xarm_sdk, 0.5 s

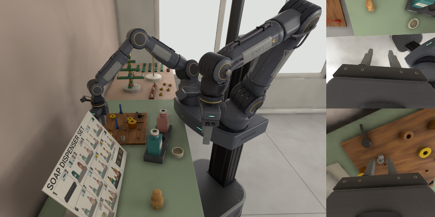R 570 -276 53, 0 0 -100, -70 -71 0, 33. L 382 293 281, 0 0 -100, -63 -78 0, 46. Base. Camera 768 644 672, -47 -73 -50, -84 54 0
right.set_servo_cartesian([570.1, -276.4, 52.9, -179.7, 0.0, -44.7])
right.set_gripper_position(258)
left.set_servo_cartesian([382.3, 292.8, 281.1, 179.9, 0.0, -39.0])
left.set_gripper_position(354)
base.move(0.0, 0.0, 0.0)

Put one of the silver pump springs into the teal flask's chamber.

right.set_servo_cartesian([570.9, -276.2, 46.0, -179.7, 0.0, -44.7])
right.set_gripper_position(72)
